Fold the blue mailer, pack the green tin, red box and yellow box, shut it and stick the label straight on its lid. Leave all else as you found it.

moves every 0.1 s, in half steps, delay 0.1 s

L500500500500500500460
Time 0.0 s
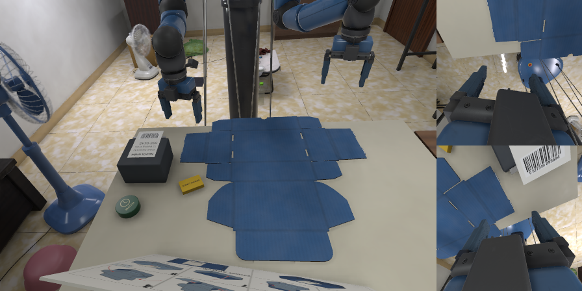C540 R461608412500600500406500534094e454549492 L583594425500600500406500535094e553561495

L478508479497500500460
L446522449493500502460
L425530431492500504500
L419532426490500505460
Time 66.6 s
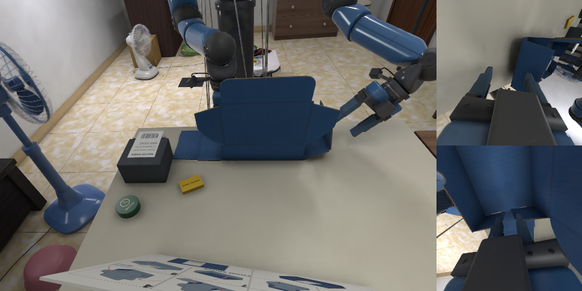C540 R494611401501600499489499401030e466554477 L577612395434575505425434507070e583547461

hold
L498500496
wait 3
L472512499502500504504
L443522502504500508500
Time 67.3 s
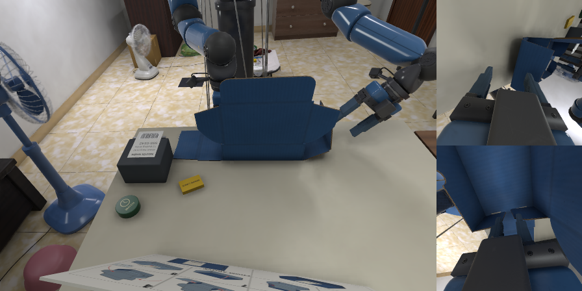C540 R494611401501600499489499401030e466554477 L576612395434575505425434507070e582547461

L435520503502500510500
R495526506504500501486 L438514502501500508500
L445508503
L452500501500500500496
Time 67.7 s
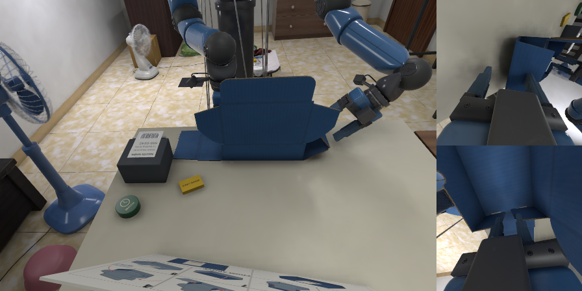C540 R494611401501600499489499401030e466554477 L563616396429571506430429506074e577549463

L459492502501500496500
R496514505502500501500 L465486501499498492491
R496516505 L466486500493494489500
R496520505 L464486499487492484491
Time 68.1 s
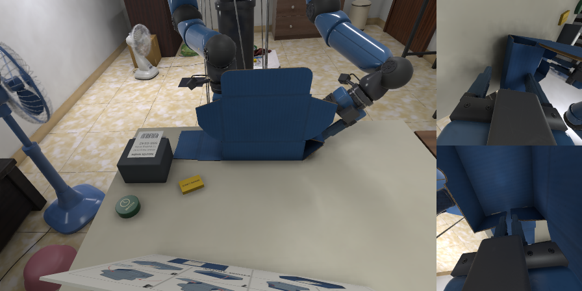C540 R494612402500600499489499401014e466554477 L554614396433574505426433506065e572553470

R496522505 L466488497485490477500
R496524505 L470492495484490473494
R496526505 L474494494482490472500
R496526505 L478498492481490470496
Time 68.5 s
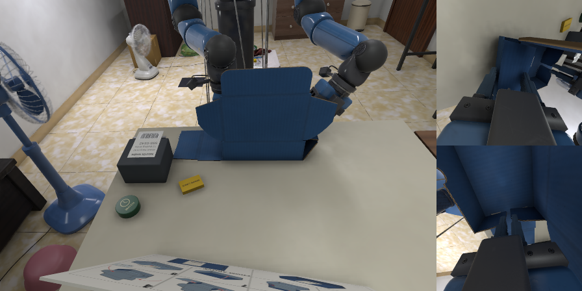C540 R494613401500600499489499401012e466554477 L547611397447585491415448507053e565558482

R496526505 L481502492481492470500
L484506491482494472496
L489512491479494472500
L495520490478494473497
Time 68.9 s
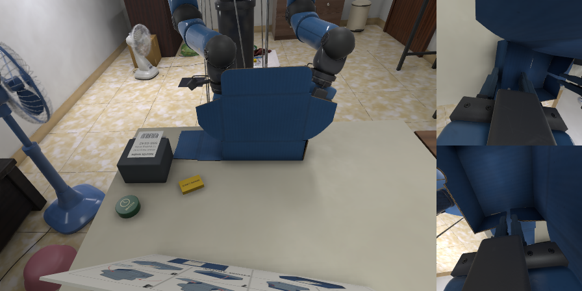C540 R494613401500600499489499401012e466554477 L544611396469591475405470508046e562560491

L499524492477494475500
L499524492475496476493
L502522491477498481500
L502524491479498488490
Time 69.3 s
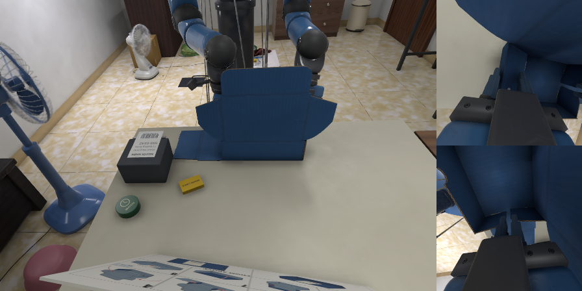C540 R494613401500600499489499401012e466554477 L544614394488589456401490508038e561561499

L505524491488500492500
L504528495498500496490
L505528497501500496490
L507532498502500494500
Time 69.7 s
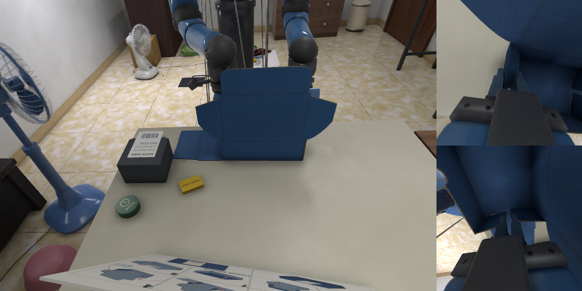C540 R494613401500600499489499401012e466554477 L546617393493585448400497509024e561561502

L505530497
L503524497503498497500
hold
hold
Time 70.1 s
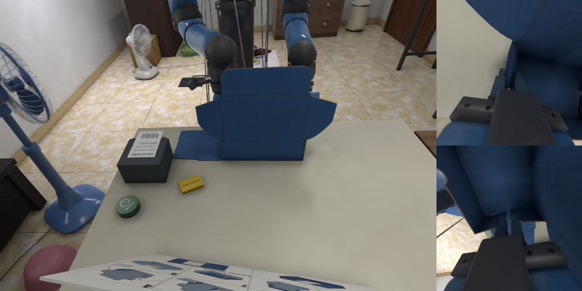C540 R494613401500600499489499401012e466554477 L546620393495585448400500509021e561561501

L501512498
hold
hold
L501520498
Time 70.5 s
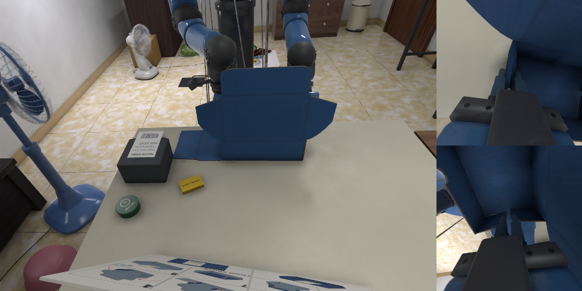C540 R494613401500600499489499401012e466554477 L546620393495585448400500509020e561561501

L500532497503500500500
L501540498
L501542498503500500490
L501536498504500498479
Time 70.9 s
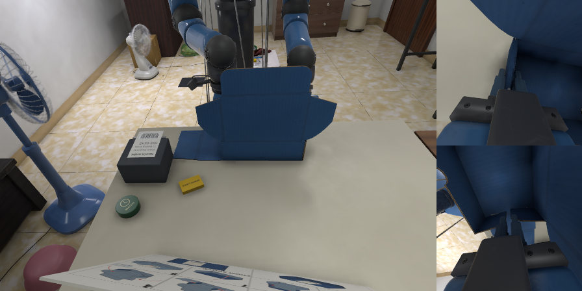C540 R494613401500600499489499401012e466554477 L546623393495585448400499509021e561561501

L501534498
L503526497
L505516497
L498512496
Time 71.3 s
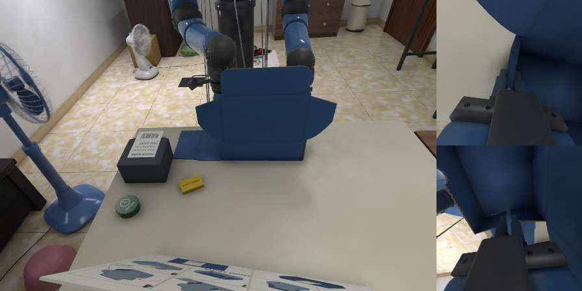C540 R494613402500600499489499401012e466554477 L547624393496587450400500508013e561561500

hold
hold
L498514496496502502510
L498520496
L498526496
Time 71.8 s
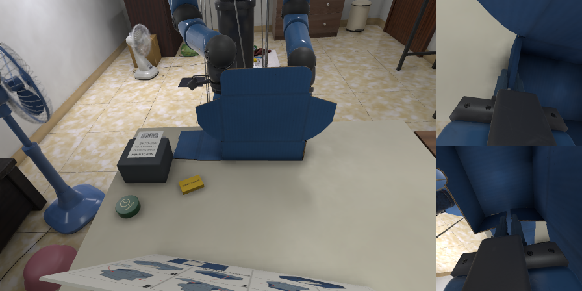C540 R494613402500600499489499401012e466554477 L547624393496587450400501509015e561561500

L498530496
L501532496
L501532496499500502491
hold
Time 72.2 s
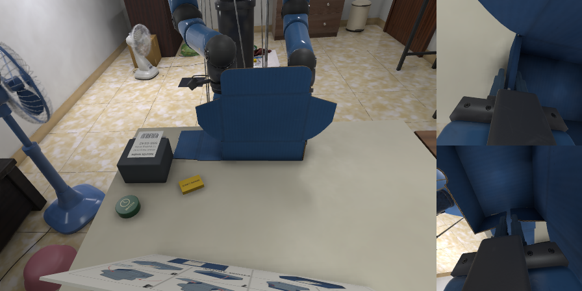C540 R494613402500600498489498401012e466554477 L547625393495586450400500509023e561561499

hold
hold
hold
hold
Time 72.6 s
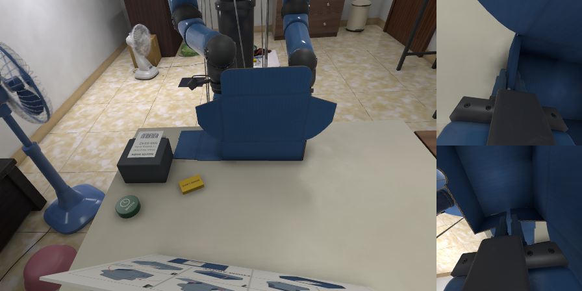C540 R494613402500600498489498401012e466554477 L546625393494587450401499510017e561561499

L504518495497498497491
L504508495497498497491
L501506496496498499492
L500506494496500502493
